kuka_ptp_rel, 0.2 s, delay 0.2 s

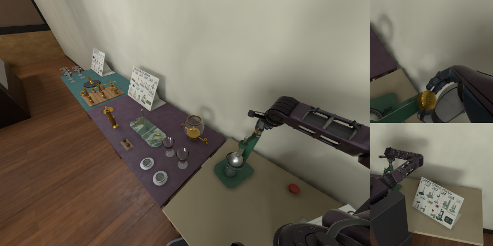R joints 48 87 -50 113 57 -77 70, 429 -432 294, -6 5 -100, 75 -66 -8, 35, tips 12 15 104, 20 63 105, 5 63 105, -8 34 50, -18 34 44. Torso joints 786. Base. Head -14 43. Camera 131 -24 713, 71 -18 -68, -25 -97 0

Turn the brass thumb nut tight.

PTP_REL {A1 -0.80, A2 2.11, A3 -0.26, A4 -0.81, A5 3.65, A6 6.46, A7 -9.60}
GRIP(35.5)
SET_middle({middle_x 1.0, middle_y -0.3, middle_z 0.0})
SET_ring({ring_x 0.1, ring_y -0.1, ring_z 1.0})
SET_little({little_x -0.1, little_y -0.5, little_z 1.2})
